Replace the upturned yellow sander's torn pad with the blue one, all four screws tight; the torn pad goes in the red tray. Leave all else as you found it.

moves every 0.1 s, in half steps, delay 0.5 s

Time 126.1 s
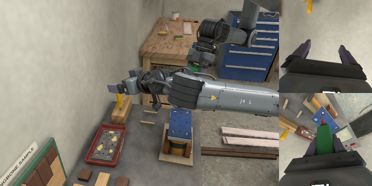C533 R552605424474592472573500431046e631578497 L482592402439541568426500433094e598573345

hold
hold
hold
hold
hold
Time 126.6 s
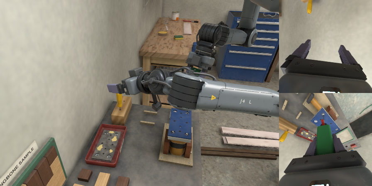C533 R552608424474592472573500431046e633578499 L482592402439541568426500433094e598573345

hold
R504514502
hold
R504514505
hold
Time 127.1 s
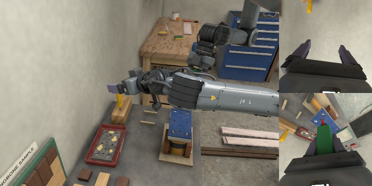C533 R553608424473592471573500431046e633578499 L482592402439541568426500433094e598573345

R504514505
hold
hold
R504514505
hold
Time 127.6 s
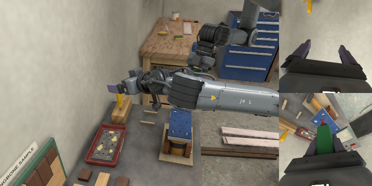C533 R553608424473592471573500431046e633578500 L482592402439541568426500433094e598573345

R505516503
hold
R504516505
hold
hold
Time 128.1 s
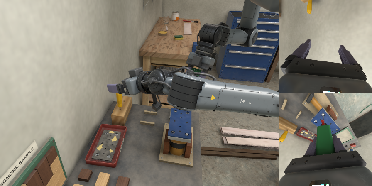C533 R553608425473592471573500431046e634578499 L482592402439541568426500433094e598573345

hold
R506516505
hold
hold
hold
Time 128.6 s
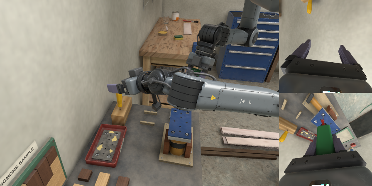C533 R553609424473592471573500432046e634578499 L482592402439541568426500433094e598573345

hold
hold
hold
hold
hold
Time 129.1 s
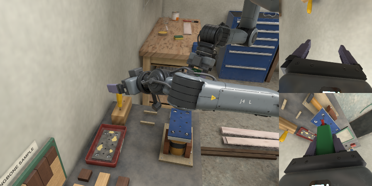C533 R553609425472591470573500431046e634578500 L482592402439541568426500433094e598573345

hold
hold
hold
hold
hold
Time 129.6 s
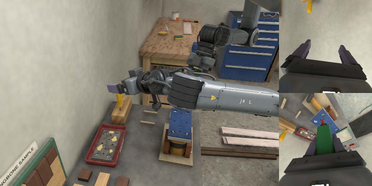C533 R553609425473591470574500433046e635578499 L482592402439541568426500433094e598573345

R503512504505502496500
R500506500505500496500
R497502496504498497500
R496496495
R496482495501498498500
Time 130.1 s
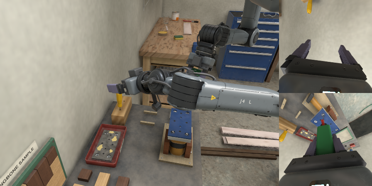C533 R553609425473591470574500433046e635578499 L482592402439541568426500433094e598573345

R496470491
R493476469
R489486447500502500500
R484490435
R484492431500502500500
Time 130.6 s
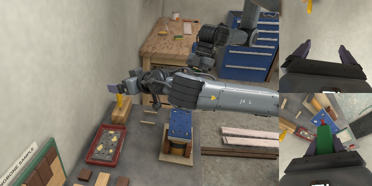C533 R552609424474592472574500433046e633578498 L482592402439541568426500433094e598573345

R487492430
R486492432499502502500
R486492432
R485492434498502499500
R489492444 L500500500
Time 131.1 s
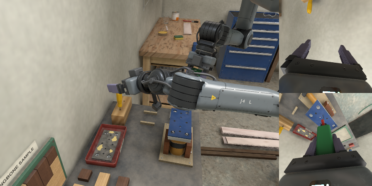C533 R550604414475593472574500433046e623579493 L482592402439541568426500433094e598573345

R493494462500502500500
R495496484
hold
hold
hold
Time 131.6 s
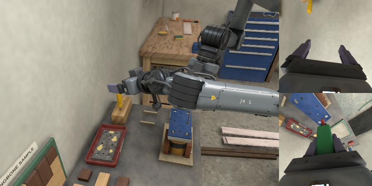C533 R546602393474592472573500432046e608576480 L482592402439541568426500433094e598573345

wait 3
R501514498
R501528498
R500526500
R499518502
R501514503
